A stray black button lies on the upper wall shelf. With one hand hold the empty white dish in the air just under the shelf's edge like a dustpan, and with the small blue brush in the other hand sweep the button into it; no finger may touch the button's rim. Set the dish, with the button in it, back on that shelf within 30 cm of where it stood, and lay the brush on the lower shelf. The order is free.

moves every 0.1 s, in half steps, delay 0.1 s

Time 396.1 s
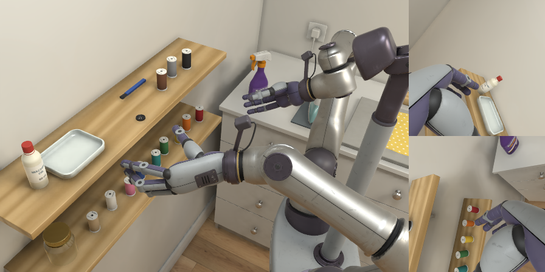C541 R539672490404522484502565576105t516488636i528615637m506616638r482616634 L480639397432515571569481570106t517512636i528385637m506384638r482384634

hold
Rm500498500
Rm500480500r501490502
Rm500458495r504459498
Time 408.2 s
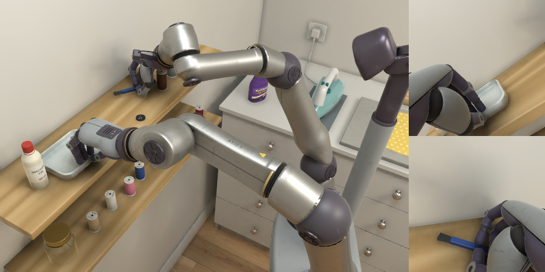C541 R460663484467594489464498593000t518539612i524560613m505533591r489529581 L445658412461590521579544457000t517453636i523438638m505437638r487439633

Rt500504498i500495498m500499495r500499495 L500502500
R498498500t500505497i500494497m500499495r500499495 L500496500t502483493i499512496m500507497
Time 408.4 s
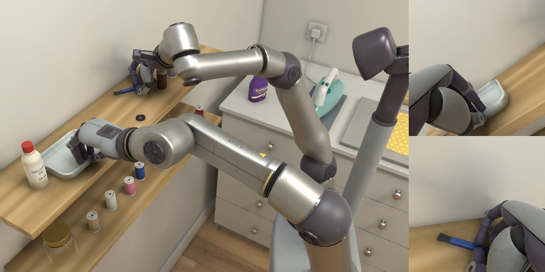C541 R460663484467594489464498593000t518539613i524560613m505532588r489528577 L445658412461590521579544457000t517453636i523438638m505437638r487439633

R498492500m500499496r500500496 L500490500
R500484500t500506497i499492496m500500496r500500497 L500484500t502481492i499512495r500502499
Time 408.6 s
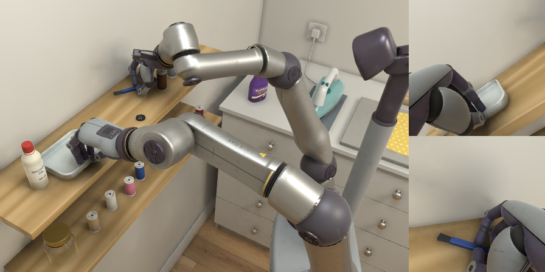C541 R460662484467594489464498593000t518540613i524560614m506532585r489528574 L445658412461590521579544457000t517453636i523438638m505437638r487439633

R500478500t500503498i500494496m500500496r500500497 L500478500
R500480500t500502499i500494496 L500478500t502479491i499513494m500508496
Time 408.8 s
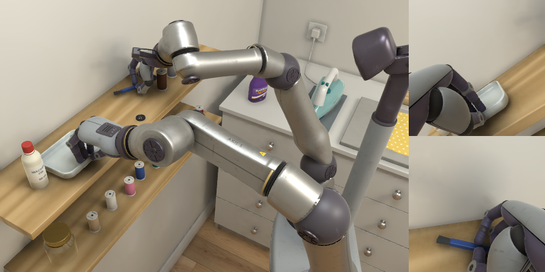C541 R460660484467594489464498593000t517541612i524560615m506532582r489528573 L445656412461590521579544457000t517453636i523438638m506437638r487440633

R500486500m500500497 L500482500
R500492498 Lt502485494i499510497m500504498
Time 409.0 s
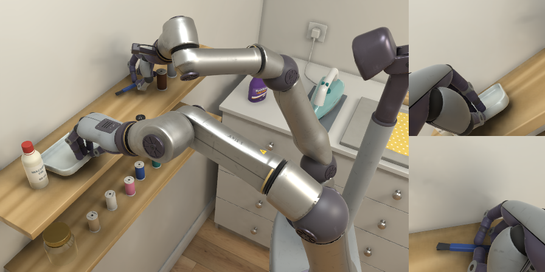C541 R460658484467594489464498593000t517541612i524560615m505532580r489528571 L445654412461590521579544457000t516449634i523440637m505441636r487440632

Rt500501499 Lt503485493i499511496
hold
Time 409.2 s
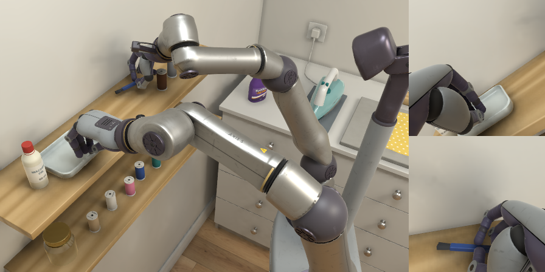C541 R460658484467594489464498593000t517541612i524560615m506532579r489528571 L445653412461590521579544457000t516448634i523440637m505441636r487441632

Lt503483492i499512495m500504498
Lt503482492i499513495m500505498
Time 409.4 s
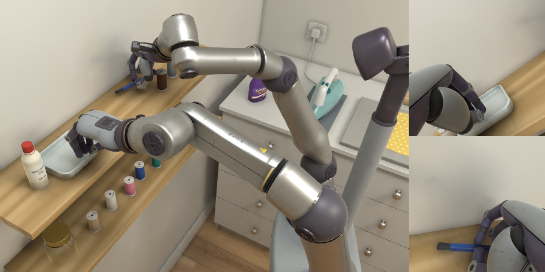C541 R460658484467594489464498593000t517541612i524560615m505532579r489528571 L445653412461590521579544457000t516448634i523440637m505441636r487441632

hold
R500504500 L498500500499500496500t503487494i499510496m500503499r500499500
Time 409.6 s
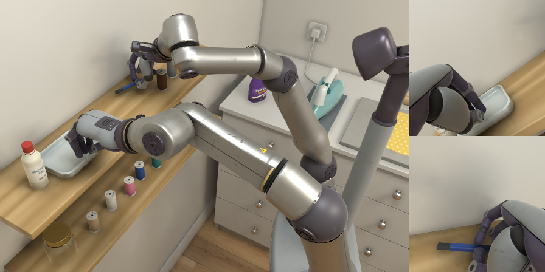C541 R460658484467594489464498593000t517541612i524560615m505532579r489528571 L445653412461590521579544457000t516448634i523440638m506441637r487441632

R500508500 L497502503496498493500t501502499i500500499m500496500r499494501
R500510500 L495504505494498491500t500517502i501492501m500492501r499490501
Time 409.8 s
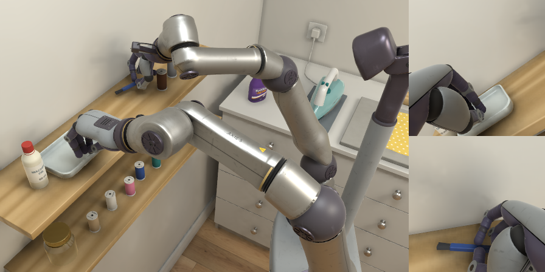C541 R460659484467594489464498593000t517541612i524560615m505532579r489528571 L445653412463591520580542457000t516449634i523439637m506440637r487439633

R500510500 L495502503493498489500t500519502i501490501m500492501r499491501
R500510500 L497506503496498491500m500493501
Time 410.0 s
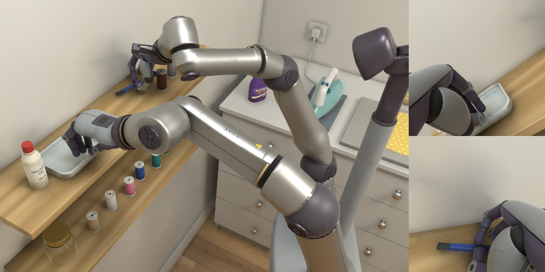C541 R460660483467594490464498593000t517541612i524560615m506532579r489528571 L444654412467593517582537457011t516461636i524433638m506434637r487432633

R500510500 L500510502
R500508500 L500510500
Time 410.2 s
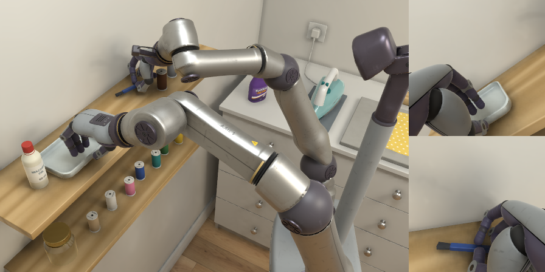C541 R460661484467594489464498593000t517541612i524560615m506532579r489528571 L444654412468593516583536457020t516466636i524430638m505431638r487430634

R500508500 L498510499
R500506500t500501500i499493494 Lt500499501i500501500
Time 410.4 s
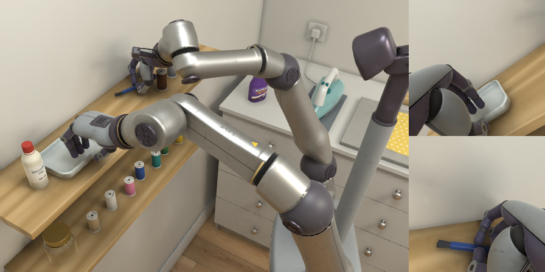C541 R460662484467594489464498593000t517541612i524560615m506532579r489528571 L444656412468593516583536457021t516468636i524429638m506430638r487430634

hold
hold
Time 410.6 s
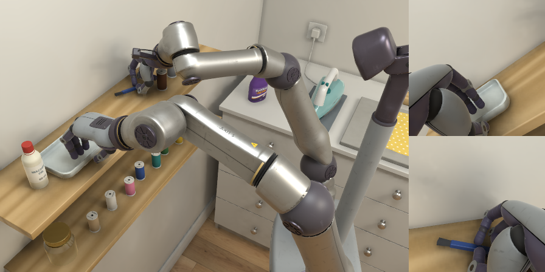C541 R460662484467594489464498593000t517540613i524560615m506532579r489528571 L444656412468593516583536457021t516467637i524430638m505430638r487430634

hold
Ri500494496 L500504500
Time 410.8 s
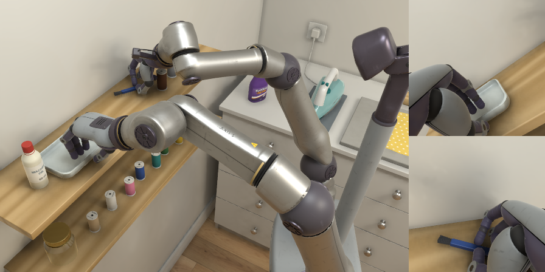C541 R460662484467594489464498593000t517540613i524560615m506532579r489528571 L444656412468593516583536457020t516467637i524430638m505430638r487430634

Rt500501499i500498498 L500508500
Rt500500499i500501500 L500508500
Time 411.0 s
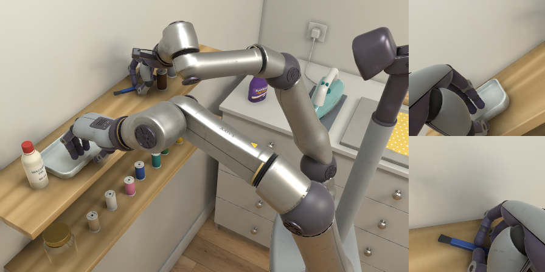C541 R460662484467594489464498593000t517540614i524560614m506532579r489528571 L444657412468593516583536457020t516466637i524430638m505430638r487430634

R500502500t500499500 L500508500
R500504500t500498501i500502501 L500506500
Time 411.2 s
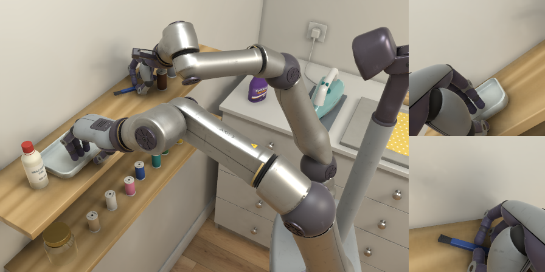C541 R460662483467594489464498593000t517539613i524560614m506532579r489528571 L444658412468593516583536457020t516466637i524430638m505430638r487430634

R500506500t500495501i500506500m500500504r500500504 L500504500
R500508500t500494501i501509500m500501508r500501507 L500506500
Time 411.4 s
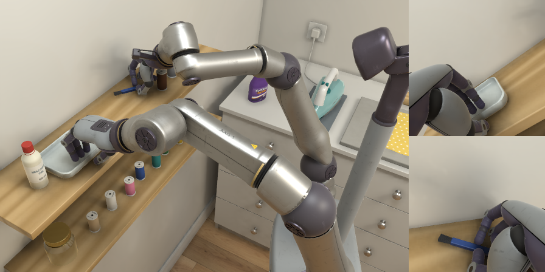C541 R460663483467594489464498593000t517537614i524563615m506532580r489528572 L444658412468593516583536457019t516466637i524430638m506430638r487430634

R500508500t500496500m500502510r500501510 Lt500501500
R500506500i500503500m500503510r500502510 L498506500
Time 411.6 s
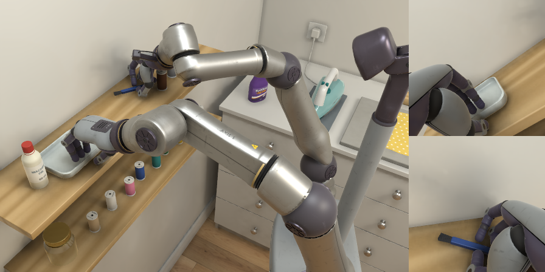C541 R460663484467594489464498593000t518535613i525569614m505533586r489528578 L444658412468593516583536457018t516465637i524430638m506430638r487430634

R500506500t499498500m500503510r500502509 Lt501503500
Ri500499500m500503508r500502506
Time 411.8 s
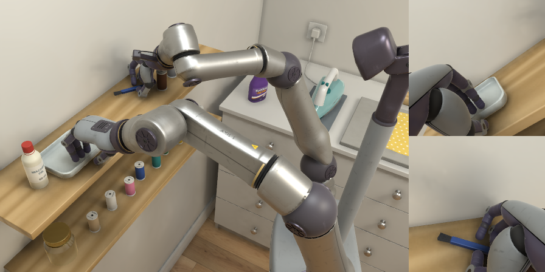C541 R460663484467594489464498593000t518535613i525569614m505534592r489530584 L444658412468593516583536457019t516465637i524430638m505430638r487430634

Rt499497500m500502506r500501504
Lt500503500
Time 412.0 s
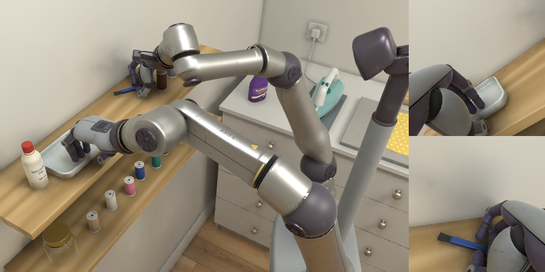C541 R460663484467594489464498593001t518534612i525569614m505536597r489531587 L444658412468593516583536457019t517465636i524430638m505430638r487430634

Rt498497501 Lt500504500
Rt499501501i500497500 Lt500500501i500505500m500503500r500503500
R500506498t499503501i499495500 L500506502t500498501i499507500m500505500r500505500
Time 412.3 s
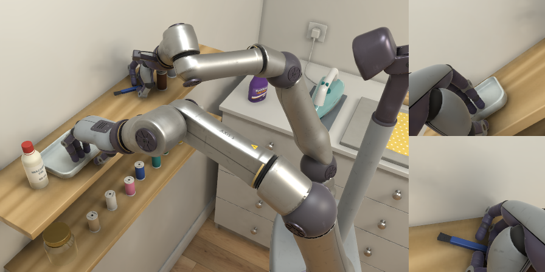C541 R460663484467594489464498593002t518534612i525568614m505536598r489531588 L444658412468593516583536457019t516466636i524431638m506430638r487430634

Ri500495500 L500508502i499507500m500505500
R498508500t500503501i500495500 L498510500t500496500i500502499m500505500r500505500
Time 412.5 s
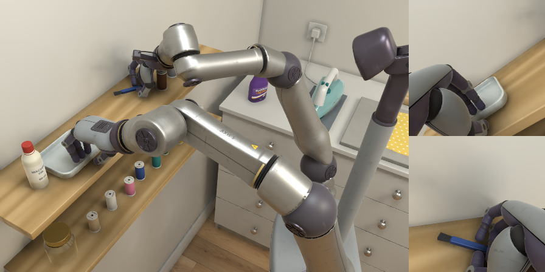C541 R460664483467594489464498593000t518535612i524565614m506536598r489531588 L445658412468593516583536457013t516464637i524435639m505434638r487433634

Rt500503501i500495500 L498512500t500496500m500505500r500505500
Rt499503501i499495500 Lm500505500r500505500
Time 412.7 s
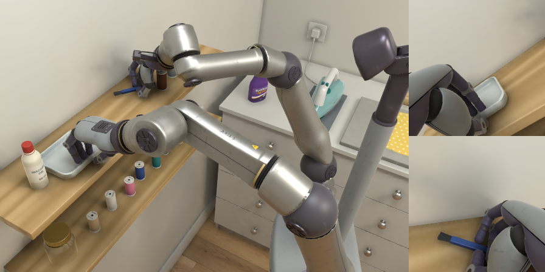C541 R460664483467594489464498593000t518537612i524562614m506536598r489531588 L445659412468593517583536457008t517461636i524436638m505436638r487436634

Rt499499500i500499499 L496512501t500498501m500506500r500499500
R498510500t500503498i500496496m500499497r500499497 Lt500502500m500501499r500501500
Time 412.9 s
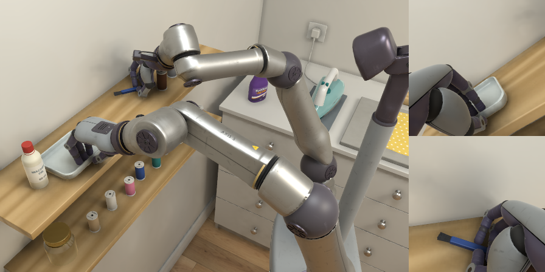C541 R460663483467594489464498593000t518537613i524560615m505536598r489531588 L445659412468593517583536457004t517458636i524436638m505439638r487438634

Rt500506497i500494494m500498495r500498495 Lt501494498i500505499m500503498r500502499
Rt500507498i500493495m500498495 Lt501485494i499510496m500506496
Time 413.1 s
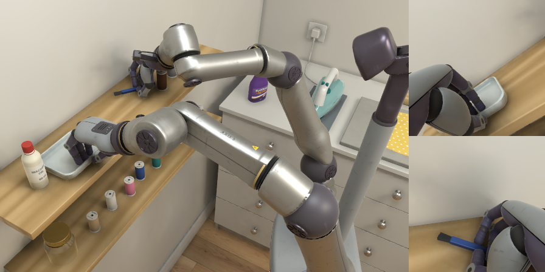C541 R460664483467594489464498593000t518538611i524561614m506536597r489530586 L445659412468593517583536457004t517457636i524436638m505439638r487437634

Rm500498495r500499495 Lt502478491i499513495m500508496r500504498
Rm500498495r500499495 L499508502m500508496
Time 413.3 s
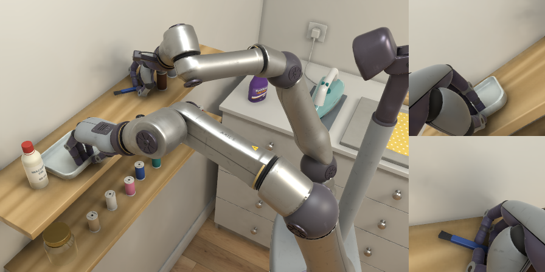C541 R460664483467594489464498593000t518539612i524561613m505534593r489529583 L444659412468593517583536457000t517456635i523439637m505439638r487438634

Rm500498495r500499495 Lm500509496
Rm500498495r500499495
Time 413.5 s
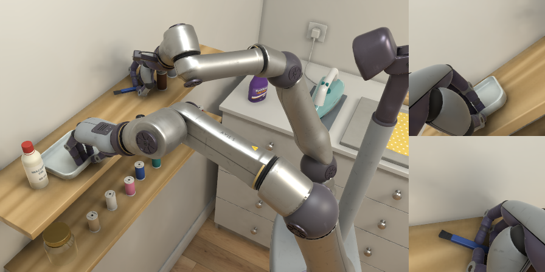C541 R460664483467594489464498593000t518539612i524561613m505533590r489528580 L445659412468593516583536457000t517455635i523439637m506439638r487438634

Rm500499495r500499495
Rm500499495r500499495 Lt502481492
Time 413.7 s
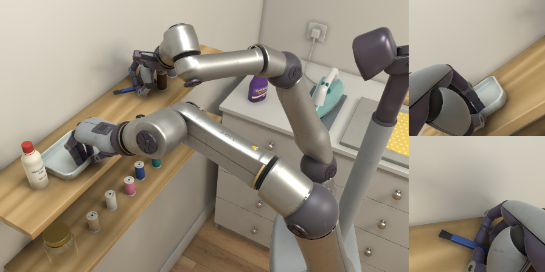C541 R460664483467594489464498593000t518539612i524561613m506532587r489528577 L445659412468593516583536457000t517455635i523439637m505440638r487438634

Rm500499495r500500496
hold
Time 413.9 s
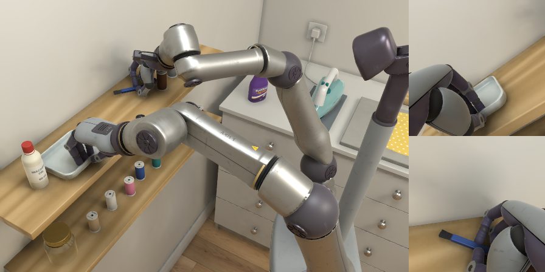C541 R460663483467594489464498593000t519539612i524561613m506532584r489527574 L445659412468593516583536457000t517455635i523439637m506440638r487438634

Rm500500496r500501497
L498506500
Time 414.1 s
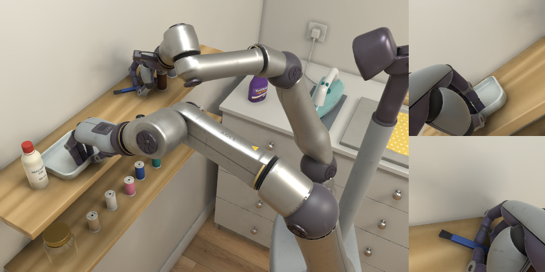C541 R460663483467594489464498593000t519539612i524561613m506531580r489528571 L445659412468593516583536457000t517455635i523439637m506440638r487438634

R498504500 L498502500
R498500500 L498496500
R498494500 L498490500
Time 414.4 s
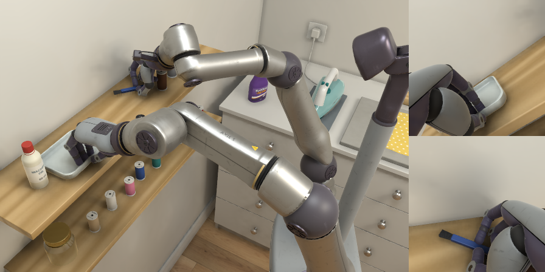C541 R460663483467594489464498593000t518539613i524561613m506531579r489528570 L444659412468593516583536457000t517455635i523439637m506440638r487438633

R498486500 L500484500
R500482500t500502497i500496498m500501499 L500482500
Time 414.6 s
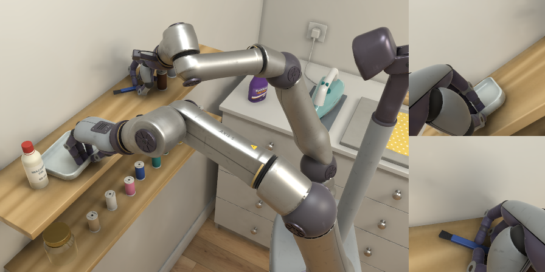C541 R460662484467594489464498593000t518539613i524561613m506531579r489528570 L444658412469594516583535457000t517455635i523439637m505440638r487440633

R500484500t499500497i500498499 L500482500
R500486500 L500484502
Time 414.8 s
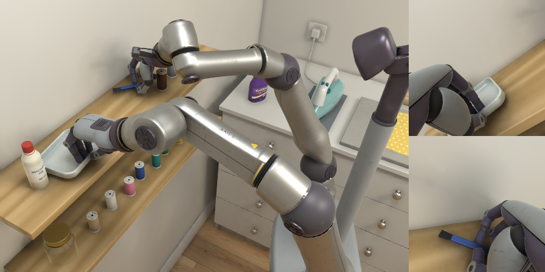C541 R460661484467594489464498593000t518539613i524561613m506532579r489528570 L444657412468594516583535457000t517455635i523439637m505440638r487440633

R500490500i500498499 L500488502
R500494498 L500492500
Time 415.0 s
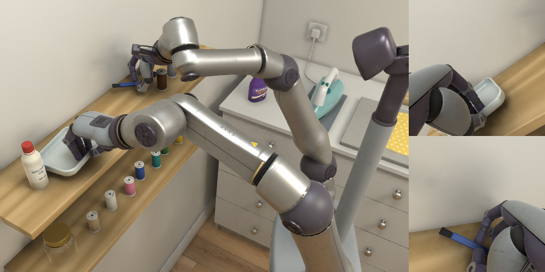C541 R460659484467594489464498593000t517538612i524561614m505532579r489528570 L444655412469594516583535457000t517455635i523439637m505441638r487440633

hold
R500500500
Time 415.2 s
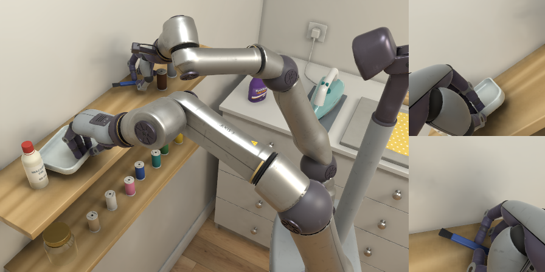C541 R460659483467594489464498593000t517538612i524561614m505532579r489528570 L444654412468593516583535457000t517455635i523439637m505441638r487440633

hold
R500498500 L504498499i499512495r500501500
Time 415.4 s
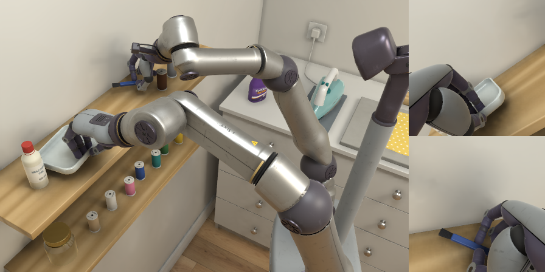C541 R460659484467594489464498593000t517538612i524561614m505532579r489528570 L444654412469593516583535457000t517455635i523439637m506441638r487440633

R501494496502498500500 L518494500500504502500
R500492490502496500500 L540492503500508502500
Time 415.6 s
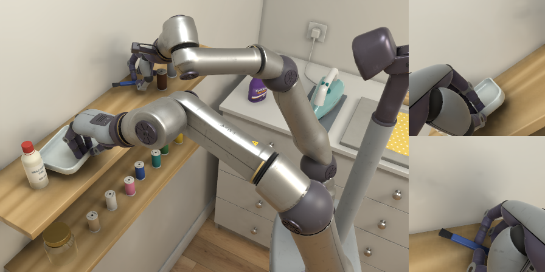C541 R460658483468594490464498593000t517538612i524561614m505532579r489528570 L446654412468593517582536456000t517455635i523439637m505441638r487440633

R502494481503494497500 L564492511500516500500
R502498475507490494500 L581494519498524500500
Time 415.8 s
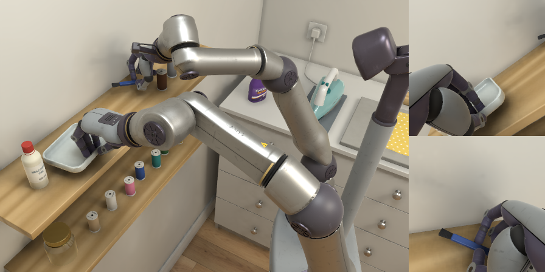C541 R460658481469594490462497592000t517538612i524561614m505532579r489528570 L453653413469593518580536452000t517455635i523439637m506441638r487440633

R503500470509486496500 L593496517498528500500
R505502468509484494500 L595500510498528500500
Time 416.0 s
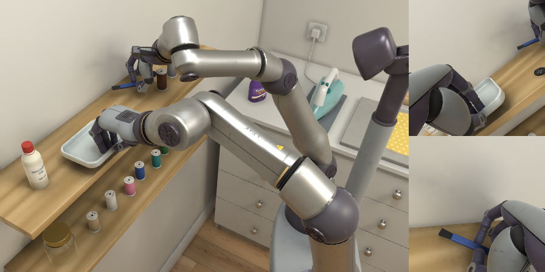C541 R460658478471595492457494590000t517538612i524561614m506532579r489528570 L463653415471593521574536443000t517455635i523439637m505441638r487440633

R506500472507482494500 L596502495500526498500
R505500476507480494500 L593506486500524498500
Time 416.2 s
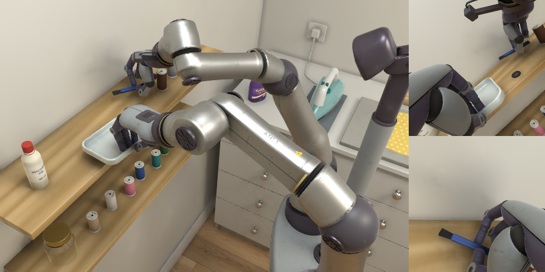C541 R461658475474596493451493587000t517538612i524561614m505532579r489528570 L473653415473594523568535436000t517455635i523439637m505441638r487440633

R508496482509476494500 L593518484498524499500
R507492488508476492500 L582536490497526497500
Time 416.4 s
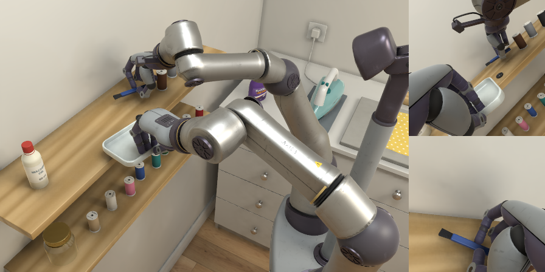C541 R462657473477597494443491582000t517538612i524561614m506532579r489528570 L483655413475594524563535430000t517455635i523439637m506441638r487440633

R509490496506474492500 L562558510497528497500
R509490496506474492500 L538572528498528499500
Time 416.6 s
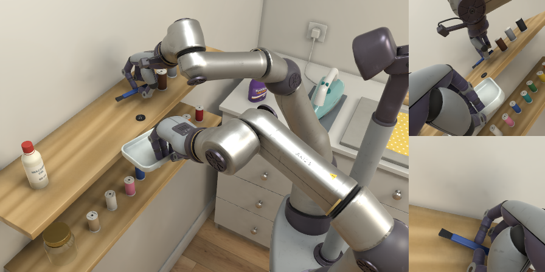C541 R463656472480598495435491576000t517538612i524561614m505532579r489528570 L491661414479594526555533424000t517455635i523439637m506441638r487440633

R511490495508474492500 L516570550497530497500t500481492
R514494488510472491500 L497556563497532497500
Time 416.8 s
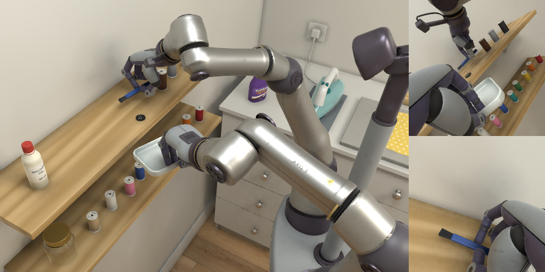C541 R464655471484599496428491568000t517538612i524561614m506532579r489528570 L493669419482595527546532417000t517455635i523439637m505441638r487440633

R516498490508472490500 L476526570498530499500
R515498486508474492500 L464498564500526500500
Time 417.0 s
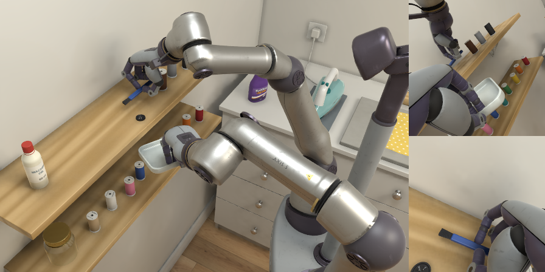C541 R466655470488599498420491560000t517538612i524561614m506532579r489528570 L491672427486595528537531412000t517455635i523439637m506440638r487440633

R510498491507482494500 L464490548500516500500
R509498494503488495500 L471494526500506500500
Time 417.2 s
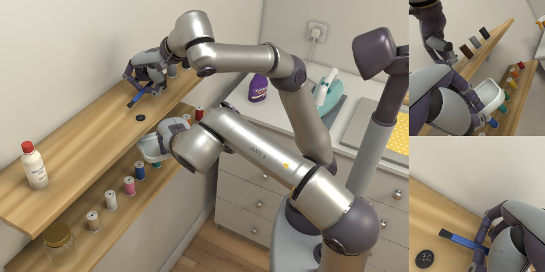C541 R468655469490599501416491553000t517538612i524561614m505532579r489528570 L488671433489595528530530410000t517455635i523439637m506440638r487440633

R503500497501494498500 L482496512
hold
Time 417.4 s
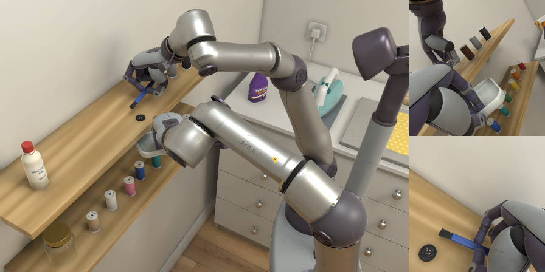C541 R468655469491600501414492551000t517538612i524561614m506532579r489528570 L485671434489595528530530409000t517455635i523439637m506440638r487440633

hold
hold
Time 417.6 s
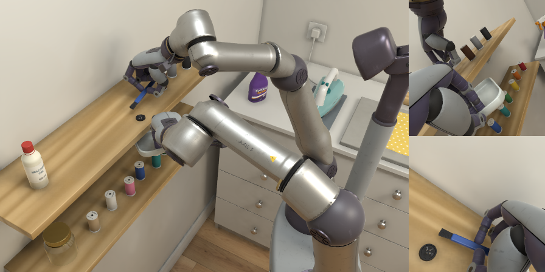C541 R468655469491600501414492551000t517538612i524561614m506532579r489528570 L485671434489595528530530410000t517455635i523439637m506440638r487440633

R500510500
R498520499
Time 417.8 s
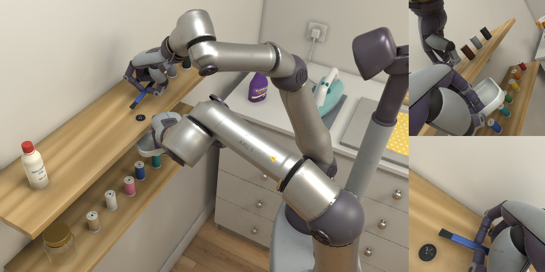C541 R468656469491600501414492551000t517538612i524561614m506532579r489528570 L485671434489595528530530410000t517455635i523439637m506440638r487440633

R496522499
R496522499
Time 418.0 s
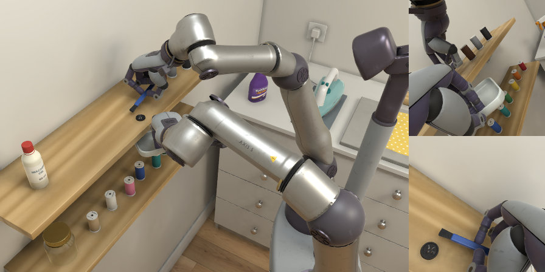C541 R468658469491600501414492551000t517538612i524561614m506532579r489528570 L485671434489595528530531410000t517455635i523439637m506440638r487440633

R503518497
R511514493
